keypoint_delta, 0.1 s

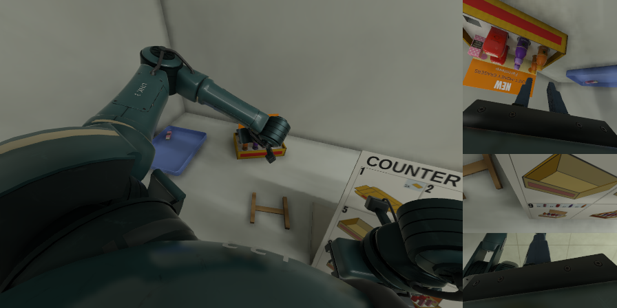R 211 372 51, 0 100 -1, 99 0 -16, 0. L 54 346 474, -25 59 77, -95 0 -31, 30. Base. Head 42 44. Camera 462, 0 69 72, 100 0 0

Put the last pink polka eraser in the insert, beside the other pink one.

R499500500497500501506500500 L432484529507519485508521483 B500500500 E499500
